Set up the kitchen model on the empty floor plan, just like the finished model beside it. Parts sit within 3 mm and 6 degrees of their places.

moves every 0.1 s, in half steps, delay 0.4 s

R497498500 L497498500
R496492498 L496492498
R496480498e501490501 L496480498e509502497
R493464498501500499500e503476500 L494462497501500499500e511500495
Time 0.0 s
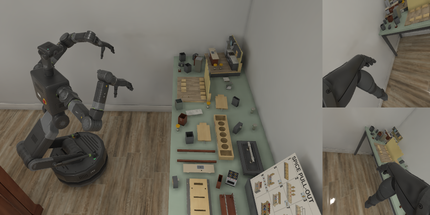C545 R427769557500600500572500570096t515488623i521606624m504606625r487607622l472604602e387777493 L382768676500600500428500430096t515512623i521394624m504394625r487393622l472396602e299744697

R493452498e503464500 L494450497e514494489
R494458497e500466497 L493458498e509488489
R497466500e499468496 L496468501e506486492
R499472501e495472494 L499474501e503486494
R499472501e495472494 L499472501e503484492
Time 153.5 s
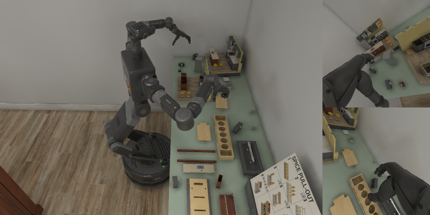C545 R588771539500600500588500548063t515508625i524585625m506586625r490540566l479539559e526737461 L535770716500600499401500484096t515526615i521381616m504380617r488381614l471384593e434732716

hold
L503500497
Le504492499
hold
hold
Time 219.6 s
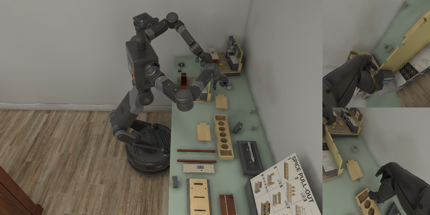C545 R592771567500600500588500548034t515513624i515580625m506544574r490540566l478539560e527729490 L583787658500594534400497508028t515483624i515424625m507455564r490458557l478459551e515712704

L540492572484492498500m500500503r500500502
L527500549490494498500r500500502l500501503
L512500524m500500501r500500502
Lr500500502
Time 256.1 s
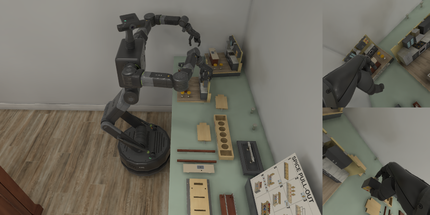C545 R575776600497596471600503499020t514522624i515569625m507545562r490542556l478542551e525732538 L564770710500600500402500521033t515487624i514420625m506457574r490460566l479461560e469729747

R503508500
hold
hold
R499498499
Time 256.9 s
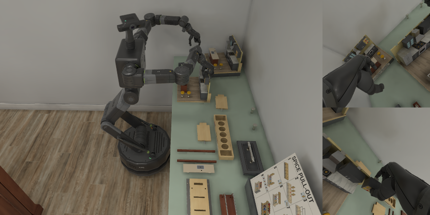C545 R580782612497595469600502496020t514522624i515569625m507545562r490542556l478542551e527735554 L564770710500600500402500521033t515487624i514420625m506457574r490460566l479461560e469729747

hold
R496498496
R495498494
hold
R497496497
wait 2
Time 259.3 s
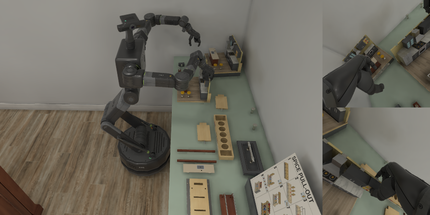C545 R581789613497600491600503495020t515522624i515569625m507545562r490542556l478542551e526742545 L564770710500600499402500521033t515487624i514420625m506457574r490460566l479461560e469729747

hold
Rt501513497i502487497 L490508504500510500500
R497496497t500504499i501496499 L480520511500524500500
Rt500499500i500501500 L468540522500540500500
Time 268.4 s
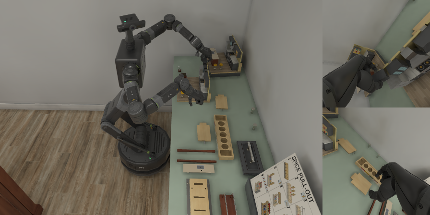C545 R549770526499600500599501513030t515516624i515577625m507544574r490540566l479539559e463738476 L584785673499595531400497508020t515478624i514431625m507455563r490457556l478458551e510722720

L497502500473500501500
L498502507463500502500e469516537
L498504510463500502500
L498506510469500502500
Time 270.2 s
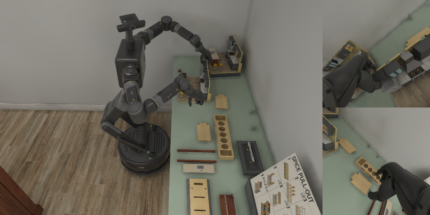C545 R549770526499600500599501513043t515508626i517588627m506544590r490540566l479539559e463738476 L584791672498600500400498508020t514478624i514431625m507455563r490457556l478458551e504728728

hold
hold
hold
hold
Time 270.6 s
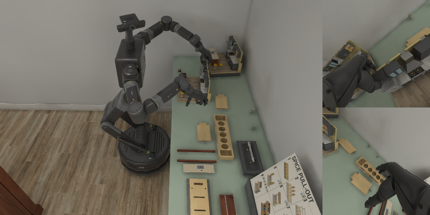C545 R549770526499600500599501513096t515488623i524606624m506602625r490540566l479539559e463738476 L584791672498600500400498508020t514478624i514431625m507455563r490457556l478458551e504728728

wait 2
R499502482499512499500t500511501i500491501m500493500 L499498501t501491498i502509498
R500508459499526499500t500517501i500485501m500488500 Lt500499500i500501500
R499520432500544500500t500516501i500486500m500487500 L499496501t500501500i500499500
R500530415500556500500t500507500i500489500m500487500 Lt500501500i500498500
R499544400500564500500t500505500m500494500 L499494501t500502500i500498500
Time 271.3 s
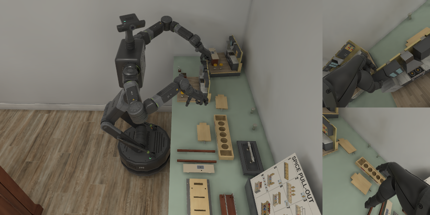C545 R549770526499600500599500513096t515488623i524606624m506606625r490540566l479539559e463738476 L584791672498600500400498508020t514478624i514431625m507455563r490457556l478458551e504728728

R499554397500566500500m500495500 L499490501t500503500i500498500
R499562397499566501500t500505500i500498500m500499500 L499472501t500505500i500494500m500501504r500502503l501502502
R500566401499566501500t500501500i500499500m500497500 L496454504m500502507r500501503l500501503
R500568401497564500500i500501500 L485438528499502499500t500502500m500502507r500502507l501502506
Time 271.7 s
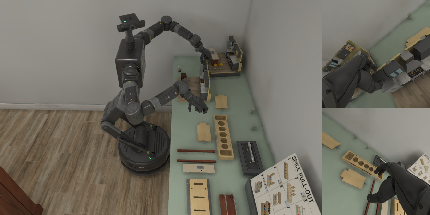C545 R550775511500600500598500482069t515505624i524588625m506590625r490540566l479539559e459738475 L584790672498600500400498508023t515480625i515428625m507455563r490457556l478458551e504728728

R500568404499564499500i500501500 L469438557499504499500t500495500i500504500m500500508r500502508l501502507e447482540
R498568405499564499500e524508505 L452442586500508497500t500489500i500511500e419490554
R500566409499562499500 L442450599501510499500t501496500i501503500
R501570408497560500500 L440458606500510500500t501491498i501508498m500500499r500499499l500499499
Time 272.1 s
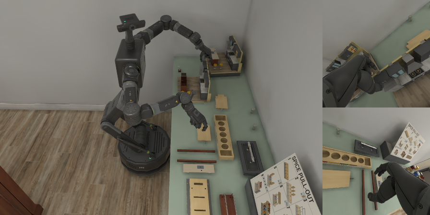C545 R550788491499600501580501440062t515509624i524585625m506587625r490540566l479539559e456739475 L583784673498600500400498508030t515484625i514422626m507456568r490458559l478459553e503727729

R501576414499558501500 L445464602499510499500t500497500i500505500m499500500r500499500l500499500
R501582419500554500500 L451478591499510499500t500497500i500504500l500500501
R501580425499548499500 L457490577500508500500t500498501i500502501m500500501r500500501
R500572436499540499500 L469500557500506500500t500494499i500506499m500500499r500500499l500500499
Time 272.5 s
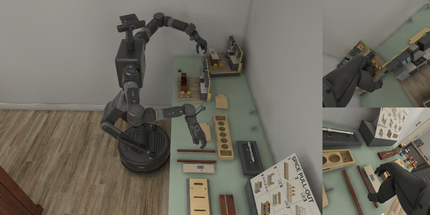C545 R550802471500600500548500412063t515508624i524586625m506586625r490540566l479539559e460741476 L574773689499600500401499513020t515477625i515429626m507456574r490460566l479461559e489725738

R501560449500534500500 L479502542500504500500t500499500i500501500m500500501r500501500l500500499
R501544466500524500500 L488502522l501500500
R501530477499516501500 Lm500500501l500500501
R500516486497510500500
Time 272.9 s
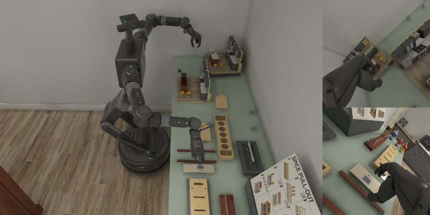C545 R550818455500600500514500401063t515508624i524586625m506586625r490540566l479539559e469747478 L565770706500600500402500519012t515472624i515434626m506456574r490459566l479461560e472730746

R500506494
hold
hold
hold
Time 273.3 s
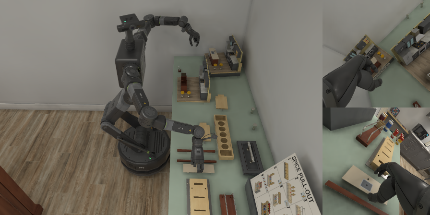C545 R550826448499600500498500400063t515508624i524586625m506586625r490540566l479539559e476752482 L563770710500600500402501521011t515472624i515435625m506457575r490460566l479461560e468732747

hold
hold
R499496501 L501500499
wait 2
L499498501
hold
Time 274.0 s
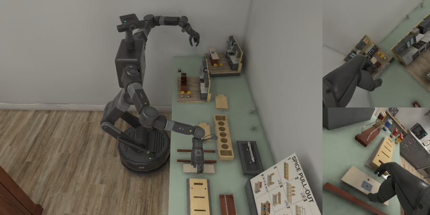C545 R550827448500600499497499400063t515508624i524586625m506586625r490540566l479539559e477753482 L563770710500600500402500521011t515472624i515435625m506457575r490460566l478461560e468732747

R499500501t500498500i500501500m500502500
R500514506501500499500
R498528510503498500500t500504500i500497500m500497500
R500536508t500506500i500495500m500495500
R498532504t500506500i500495500
R500520500t500505500i500495500m500495500
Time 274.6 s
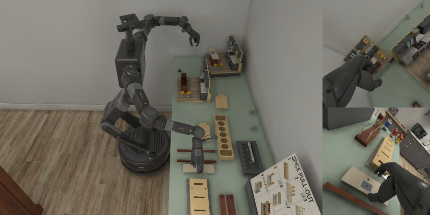C545 R550827448500600500497499400065t515507624i524586625m506587625r490540566l479539559e476752482 L563770710500600500402500521011t515472624i515435625m506457575r490460566l478461560e468732747

Rt500501500i500499500m501500500
Rt500509500i500496500m500497500r500501499l500500499
Rt501517498i499493499m500494499r500500497l501500497
R499500501t501520497i499491499m500492498
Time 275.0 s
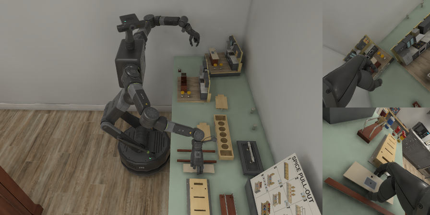C545 R550834450500600501498501400056t515512624i524582625m506583625r490540566l479539559e478755483 L563770710500600500402500521011t515472624i515435625m506457575r490460566l478461560e468732747

Rm500491498r500500497l501501497
Rt501519497i499489499m500490498r500500497
Rl500500498
Rr500500497l500500498
hold
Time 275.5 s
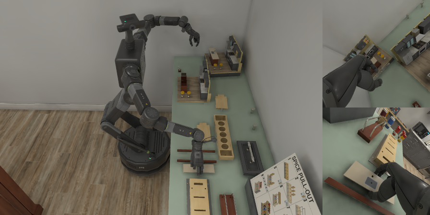C545 R550834449500600501498501400054t515513624i524582625m506582625r491540564l479539557e478755483 L563770710500600500402500521011t515472624i515435625m506457575r490460566l478461560e468732747

R499496501r499501497l500501498
R498476510500498500500
R498454527499494499500
R497446566499486499500t502519497r500501499l500501499e472466482
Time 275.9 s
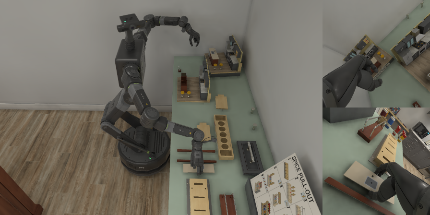C545 R550834450500600501498501400053t515514624i524582625m506582625r491540559l479540554e478755483 L563770710500600500402500521011t515472624i515435625m506457575r490460566l478461560e468732747

R494450605500478500500
R492454629501472501500
R492456634501470501500r500501499l500501499
R492458637500470500500
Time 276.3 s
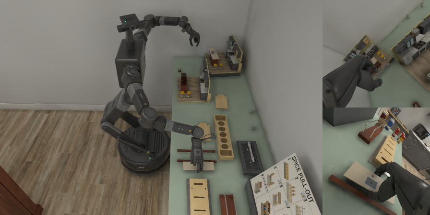C545 R550829453500600500500500400053t515514624i524582625m506582625r490541557l479540552e476754482 L563770710500600500402500521011t515472624i515435625m506457575r490460566l478461560e468732747

R493462638500470500500
R493468638503470500500
R493474638503470500500e531502512
R492478643501470501500e542508518
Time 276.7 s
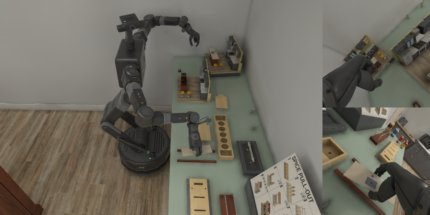C545 R549820478500600500519500402053t516514624i524582625m506582625r490542556l478542551e471749479 L563770710500600500402500521011t515472624i515435625m506457575r490460566l478461560e468732747

R492480640500470500500e554508526
R492480640501470501500
R492480640501468501500
R493480638501468501500
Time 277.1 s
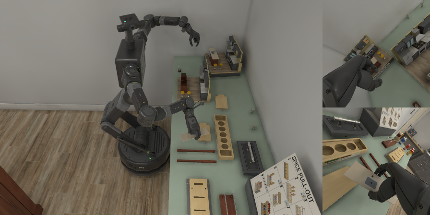C545 R547815502500600501536500407053t516514624i524582625m506582625r490542556l478542551e474749481 L563770710500600500402500521011t515472624i515435625m506457575r490460566l478461560e468732747

R492480637500470500500
R491480638500470500500e580514567
R490480641501470501500e584504577
R492480640501470501500e588478587
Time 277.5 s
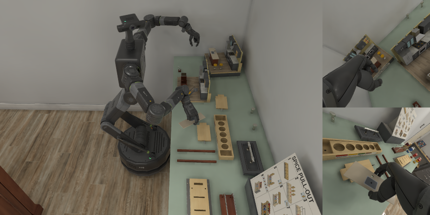C545 R545810533500600500557500418053t516514624i524582625m506582625r490542556l478542551e486752487 L563770710500600500402500521011t515472624i515435625m506457575r490460566l478461560e468732747

R492478640503470500500e589448597
R493478638501468499500e586422608
R491480636500470500500e573430612
R491480633500470500500e558444616
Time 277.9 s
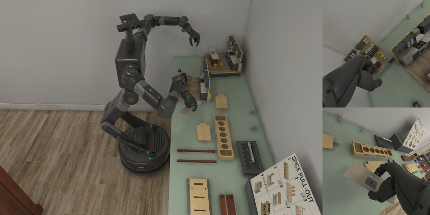C545 R544807561499600500573501431053t516514624i524582625m506582625r490542556l478542551e502755500 L563770710500600500402500521011t515472624i515435625m506457575r490460566l478461560e468732747

R489480637501470501500e545464617
R491482638503468500500e533480620
R491488638503468500500e524496618
R491496638501470499500e515504618
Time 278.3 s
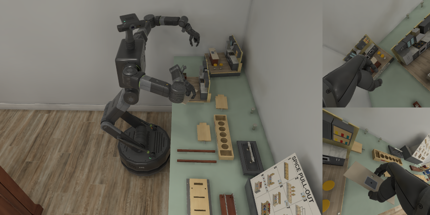C545 R542803589500600500585500448053t516514624i524582625m506582625r490542556l478542551e519743521 L563770711500600500402500521011t515472624i515435625m506457575r490460566l478461560e468732747

R491500638500470500500e507522615
R491504638501468499500e496560609
R491506633503470500500e487572600
R491514613503474500500
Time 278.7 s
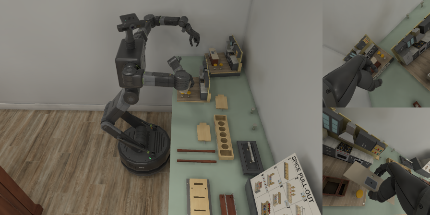C545 R541801616499600500595501467053t516514624i524582625m506582625r490542556l478542551e526738544 L563771711500600500402500521011t515472624i515435625m506457575r490460566l478461560e468732747

R493522589501480499500e481540573
R496530554501488499500e482544545
R498534521e487542518
R500524500e493530501
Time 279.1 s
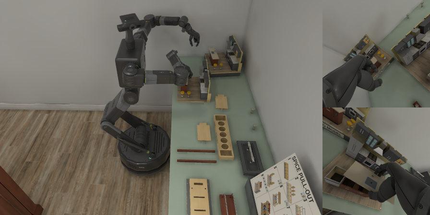C545 R539802641499600500599501485053t516514624i524582625m506582625r490542556l478542551e526747566 L563770711500600500402500521011t515472624i515435625m506457575r490460566l478461560e468732747

R502512496e494524500
Re494522500
R500500497
hold
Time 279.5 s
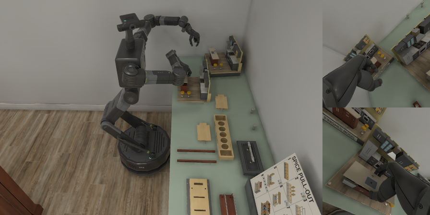C545 R538808654499600500600501495053t516514624i524582625m506581625r490542556l478542551e522755576 L563770711500600500402500521011t515472624i515435625m506457575r490460566l478461560e468731747

hold
hold
hold
hold
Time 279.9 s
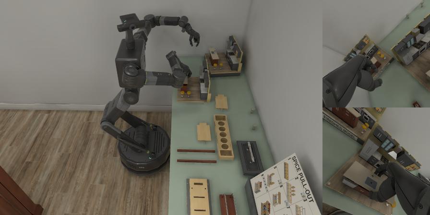C545 R539809654499600500600501495053t516514624i524582625m506581625r490542556l478542551e522759575 L563770710500600500402500521011t515472624i515435625m506457575r490460566l478461560e468732747

R497498497t500519497i500489499r500501500
R497498494
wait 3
R499508499501498499500
R499518499
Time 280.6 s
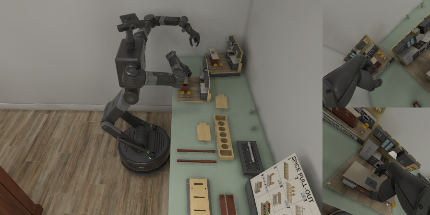C545 R538809653499600500600501495053t515514624i524581625m506582625r490543556l478542551e522759575 L563770711500600500402500521011t515472624i515435625m506457575r490460566l478461560e468732747

R497522497501498499500
R499520496
R499518499e492522500
R499516499t502519497i499490499m499490498e490526501
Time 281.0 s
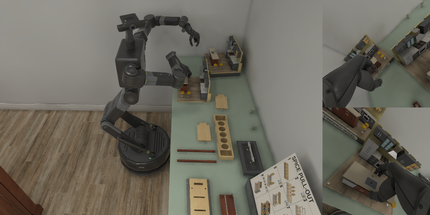C545 R538811653500600501600501495053t515514624i525581625m507582625r490543556l478542551e522759574 L563770711500600500402500521011t515472624i515435625m506457575r490460566l478461560e468732747

hold
R499502499501500499500
hold
hold
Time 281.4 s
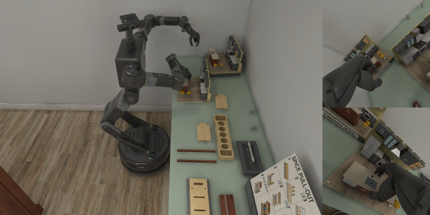C545 R539814653500600501600500496053t515514624i525581625m507582625r490543556l478542551e521762574 L563770711500600500402500521011t515472624i515435625m506457575r490460566l478461560e468732747

Rt502515498i499492499m499493499 L490506498500512500500
Rt500505500i500497500m500498500 L482516498501524499500
R499498499t500499500i500501500m500501500 L466532499500540497500
Rt500499500i500501500m500501500 L458546499499552499500
R497496497t500499500i500502500m500502500 L452558499499562499500
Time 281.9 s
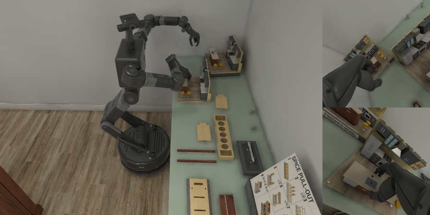C545 R538815653500600502600500496053t515514624i524581625m506581625r490543556l478542551e520764574 L563770711500600500402500521011t515472624i515435625m506457575r490460566l478461560e468732747

R499490496t500498500i500502500m500502500 L450566500499566499500
R500470489t500494500i500506500m500506500r500499501l500499501 L449570499499566499500
R502450479i500504500m500504500r500500503l501497503 L449572499499566499500
R504436446500498500500r500499504l501498505 L449572499497566497500
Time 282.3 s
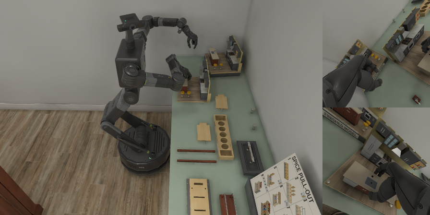C545 R538815653500600502600500496056t515512624i524583625m506583625r490543556l478542551e520764574 L557777711501600499410501544011t515472624i515435625m506457575r490460566l479461560e463734748

R507434411499496501500t500499500i499500500r500498507l500499503 L449576499497566497500
R510432386499496501500l500501504e518464394 L452576499499564499500
R509434379500496500500r500499505l500500503e512462384 L453576497499562499500
R510440377500494500500r500500502e500464381 L460570499499554499500
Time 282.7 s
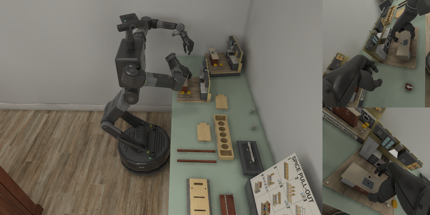C545 R539810652500600502600500496066t515507624i524588625m506588625r490542557l478541552e521762572 L548791711501600498438503579011t515472624i515435625m506457575r490460566l479461560e460737749

R509446373499494501500r500500502l500500502e488470377 L466562499500544500500
R509450373499494501500l500500501e477472373 L477546499500532500500
R509454373499494501500e465472373 L483532500500522500500e520498495
R509458370l501499501e453472374 L489518500500514500500
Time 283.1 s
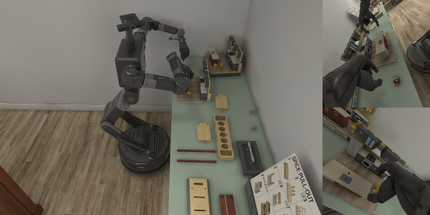C545 R540799635500600502600500498067t515506624i524588625m506588625r490540564l478540556e524756552 L539804711501600496472504596011t515472624i515435625m506457575r490460566l479461560e463738748

R511456369500496500500e438472377
R511456369500494500500e426472378
R509456370499494499500e417474389 L497498497
R509456370497494500500e408474397
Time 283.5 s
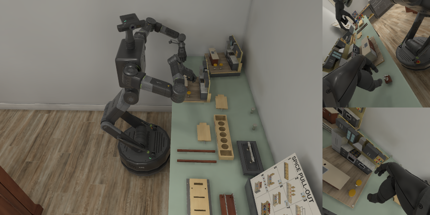C545 R542789610500600501600500502067t515506624i524588625m506588625r490540566l478540559e520751527 L533816711500600495500505600011t515472624i515435625m506457575r490460566l479461560e468739747

R509458370499494501500e399476405
R511462369500494500500e391480413
R509468367500496500500e389482426
R509476367500496500500
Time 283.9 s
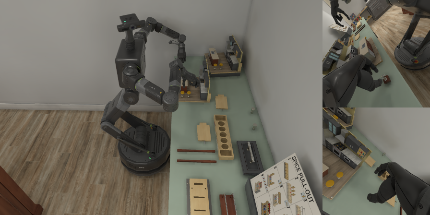C545 R545781585500600501600500506067t515506624i524588625m506588625r490540566l479539560e506745502 L532818711500600495504505600011t515472624i515435625m506457575r490460566l479461560e469739747

R511486369500494500500
R510494383
R510494400499496499500
R508496427
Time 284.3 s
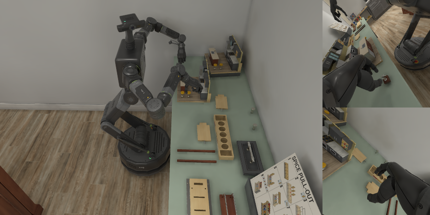C545 R547772556500600501599500510067t515506624i524588625m506588625r490540566l479539560e485741485 L532818711500600495504505600011t515472624i515435625m506457575r490460566l479461560e469738747

R506498448
R502500473500498500500
hold
hold
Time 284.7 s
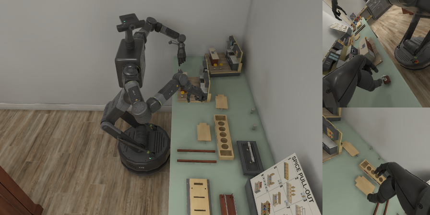C545 R549770535500600501599500513067t515506624i524588625m506588625r490540566l479539560e467739477 L532817710500600495504505600011t515472624i515435625m506457575r490460566l479461560e469738747

R500498500
hold
hold
hold
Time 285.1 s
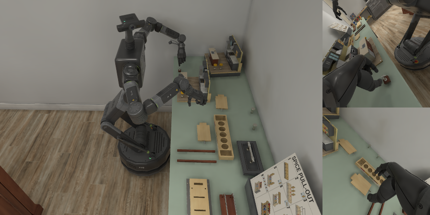C545 R549770526501600500599499515067t515506624i524588625m506588625r490540566l479539560e463739476 L532817710500600495504505600011t515472624i515435625m506457575r490460566l479461560e469738747

R501500501
hold
hold
hold
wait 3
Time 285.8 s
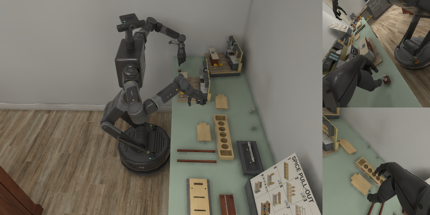C545 R550770526501600500599499515067t515506624i524588625m506588625r490540566l479539560e463739476 L532817711500600495504505600011t515472624i515435625m506457575r490460566l479461560e469738747

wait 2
L503514500500498500500
L507530499500496500500
L504540499
L503540500t500497500i500502500
L500536500t500495500i500505500
L500530500t500495500
L500518500t500495500i500505500
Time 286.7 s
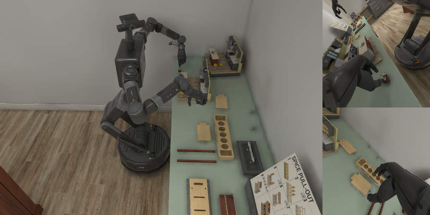C545 R550770526501600500599499515067t515506624i524588625m506588625r490540566l479539560e463739476 L533821710500600495502505600011t515472624i515435625m506457575r490460566l479461560e470739747

L500506500501500499500t500496500i501505500
Lt500496500i501505500
Lt500496500i501505500
Lt500499499i500502499
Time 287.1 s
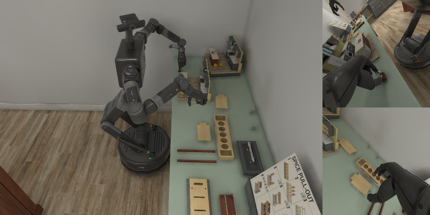C545 R550770526501600500599499515067t515506624i524588625m506588625r490540566l479539560e463739476 L533828711500600495502505600004t515467624i516439625m506457575r490460566l479461560e473741746

Lt500495498i500506498m500500498r500499498l500500498
Li500505498m500500497r500500497
Lt500494499m500500497r500500497l501500497
Lm500500497r500500497
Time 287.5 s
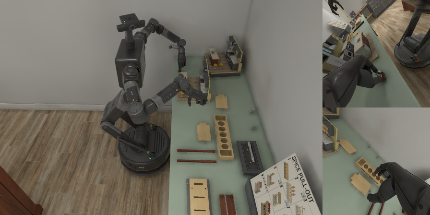C545 R550770526501600500599499515067t515506624i524588625m506588625r490540566l479539560e463739476 L533829711500600495502505600000t515464625i516443626m506457575r490460566l479461560e473741746

Lm500500497l501499498
Li501505498m500500497r500499498l500499498
hold
hold
